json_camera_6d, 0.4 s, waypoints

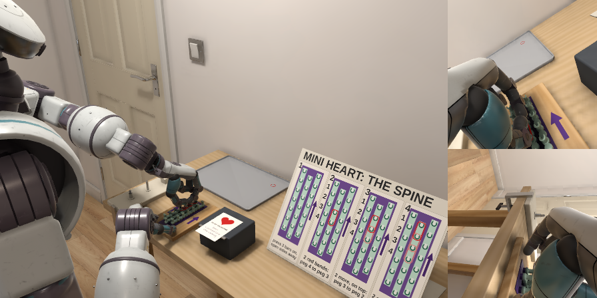R -189 227 1388, 55 27 79, -71 -34 61, 43, tips 13 15 151, 21 103 153, 8 55 93. L -115 170 1449, 12 89 43, -74 37 -56, 0, tips 25 -49 134, 30 -63 136, 9 -56 78. Camera 832, -5 -90 -44
{"right": {"position": [-0.189, 0.227, 1.388], "rotation": [-0.436, 0.900, -0.010, -0.713, -0.339, 0.613], "gripper": 0.043, "thumb": [0.013, 0.015, 0.151], "index": [0.021, 0.103, 0.153], "middle": [0.008, 0.055, 0.093]}, "left": {"position": [-0.115, 0.170, 1.449], "rotation": [0.665, 0.250, -0.704, -0.738, 0.370, -0.565], "gripper": 0.000, "thumb": [0.025, -0.049, 0.134], "index": [0.030, -0.063, 0.136], "middle": [0.009, -0.056, 0.078]}}

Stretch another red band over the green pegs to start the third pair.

{"right": {"position": [-0.187, 0.241, 1.395], "rotation": [-0.440, 0.897, -0.041, -0.712, -0.321, 0.625], "gripper": 0.041, "thumb": [0.024, 0.014, 0.152], "index": [0.026, 0.099, 0.154], "middle": [0.009, 0.055, 0.093]}, "left": {"position": [-0.118, 0.178, 1.455], "rotation": [0.664, 0.249, -0.705, -0.738, 0.368, -0.565], "gripper": 0.000, "thumb": [0.027, -0.065, 0.124], "index": [0.032, -0.049, 0.125], "middle": [0.009, -0.056, 0.079]}}
